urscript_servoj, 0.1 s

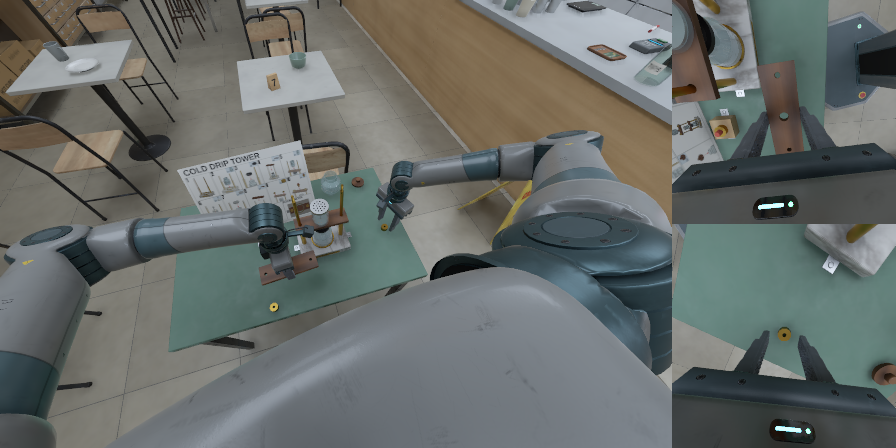R joints 48 66 -86 108 -119 63 -52, 444 -418 50, 0 0 -100, 99 17 0, 54. L joints 67 15 -101 116 62 -85 7, 407 -11 135, 0 0 -100, -99 12 0, 58. Torso joints 793. Base. Camera 116 -32 803, 46 -23 -85, -44 -90 0
servoj([0.8381, 1.1528, -1.4972, 1.8837, -2.0690, 1.1071, -0.9015]) # right
rq_move(148) # right
servoj([1.1721, 0.2687, -1.7659, 2.0241, 1.0862, -1.4793, 0.1233]) # left
rq_move(140) # left
set_torso([0.793])
set_base([0.000, 0.000, 0.0000])

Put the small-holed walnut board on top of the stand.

servoj([1.2827, 0.2190, -1.6765, 2.0585, 1.2432, -1.5541, 0.1515]) # left
rq_move(170) # left
set_base([0.000, 0.000, -0.0004])
